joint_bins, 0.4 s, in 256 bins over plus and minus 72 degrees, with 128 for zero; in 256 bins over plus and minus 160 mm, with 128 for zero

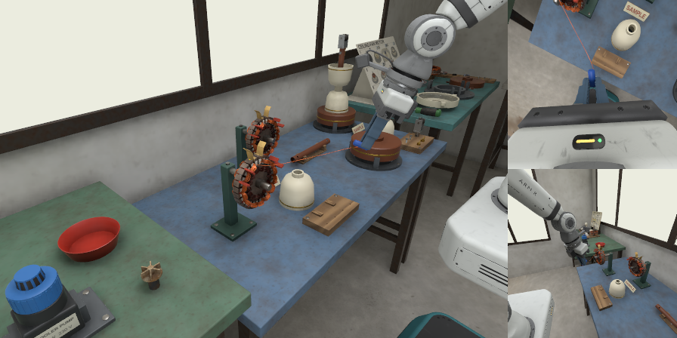R joints -38 -7 140 1 27 -1, 344 225 989, 27 22 -94, 62 -78 0, 11. Torso joints 453. Base. Camera 2 820 1267, 68 -56 -47, -64 -77 -2

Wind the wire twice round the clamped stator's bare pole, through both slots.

143 133 106 127 145 129 1 128 128 128 128
